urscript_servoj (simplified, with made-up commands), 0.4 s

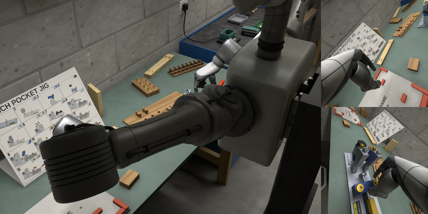R joints 26 101 -76 139 17 -17 50, 389 -341 955, 0 0 -100, 74 68 0, 20, tips 14 25 134, 16 76 135, 7 47 80, -11 44 71. L joints 111 102 -144 139 43 -21 46, 469 346 1058, 0 0 -100, -82 57 0, 20, tips 14 -26 134, 17 -76 135, 7 -47 80, -11 -43 71. Torso joints 814. Base. Camera -151 828 1806, 45 -67 -59, -83 -55 0
right: servoj([0.4538, 1.7599, -1.3260, 2.4278, 0.2976, -0.3000, 0.8731])
right: rq_move(205)
right: set_thumb([0.014, 0.025, 0.134])
right: set_index([0.016, 0.076, 0.135])
right: set_middle([0.007, 0.047, 0.080])
right: set_ring([-0.011, 0.044, 0.071])
left: servoj([1.9352, 1.7764, -2.5118, 2.4273, 0.7575, -0.3602, 0.7959])
left: rq_move(206)
left: set_thumb([0.014, -0.026, 0.134])
left: set_index([0.017, -0.076, 0.135])
left: set_middle([0.007, -0.047, 0.080])
left: set_ring([-0.011, -0.043, 0.071])
set_torso([0.814])
set_base([0.000, 0.000, 0.0000])

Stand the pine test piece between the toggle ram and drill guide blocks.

right: servoj([1.0017, 1.6367, -1.5029, 2.2913, 1.1825, -0.4096, 0.1949])
right: rq_move(204)
right: set_thumb([0.014, 0.025, 0.133])
right: set_middle([0.007, 0.047, 0.079])
left: servoj([1.9363, 1.7788, -2.5126, 2.4288, 0.7588, -0.3605, 0.7935])
left: rq_move(207)
left: set_thumb([0.015, -0.026, 0.134])
left: set_index([0.017, -0.075, 0.135])
set_base([0.000, 0.000, -0.0002])
